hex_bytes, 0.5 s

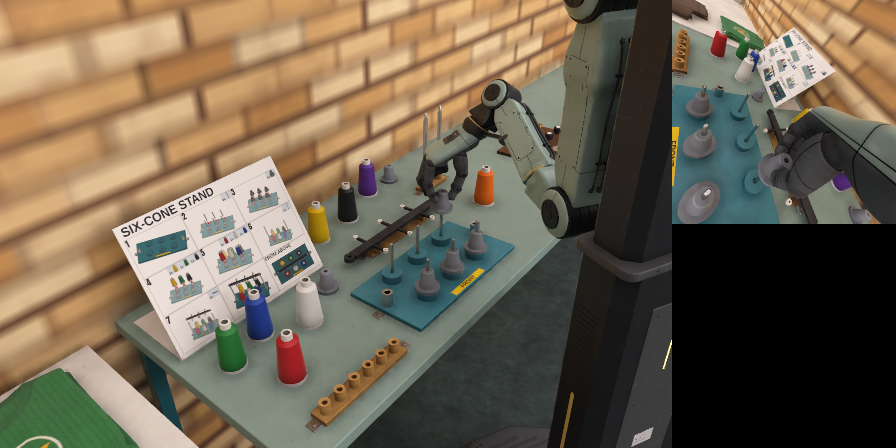R 215 695 1262, -3 100 0, -100 -3 -4, 22, tips 20 36 149, 31 77 150, 8 77 149, -13 52 68. Base. Camera 1667, -3 52 86, 100 7 0

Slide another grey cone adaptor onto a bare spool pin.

7FF7ECA3E800800800EFE7ED7F88018008008008008008008008077F3800800800
